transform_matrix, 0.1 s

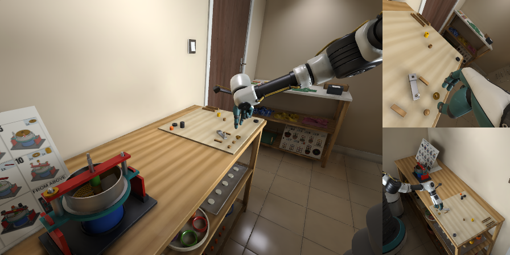R 201 -731 93, 0 0 -100, -39 -92 0, 34, tips 15 22 125, 24 72 125, 7 72 125, -10 40 66, -21 39 60. Base. Camera 352 65 425, 7 -91 -41, -100 -9 2
matrix: 0.923 -0.386 0.000 0.201 -0.386 -0.923 0.000 -0.731 0.000 0.000 -1.000 0.093; gripper: 0.034; thumb: 0.015 0.022 0.125; index: 0.024 0.072 0.125; middle: 0.007 0.072 0.125; ring: -0.010 0.040 0.066; little: -0.021 0.039 0.060
base: 0.000 0.000 0.000

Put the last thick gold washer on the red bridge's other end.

matrix: 0.909 -0.418 -0.007 0.187 -0.418 -0.909 -0.003 -0.744 -0.006 0.006 -1.000 0.070; gripper: 0.035; middle: 0.006 0.072 0.125
